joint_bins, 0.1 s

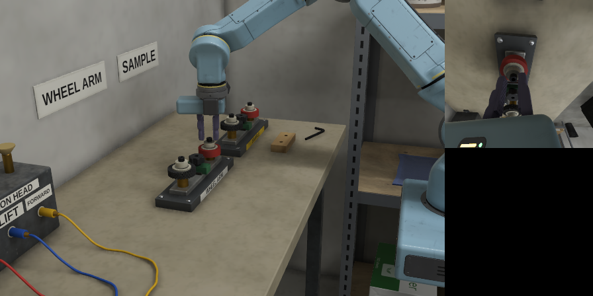R joints 15 39 37 92 -45 68 -94, 597 81 941, 0 0 -100, -96 -28 0, 21. Torso joints 468. Camera 190 1119 1337, 33 -87 -36, -94 -34 -3

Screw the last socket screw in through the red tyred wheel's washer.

132 131 135 127 121 131 90 73 128
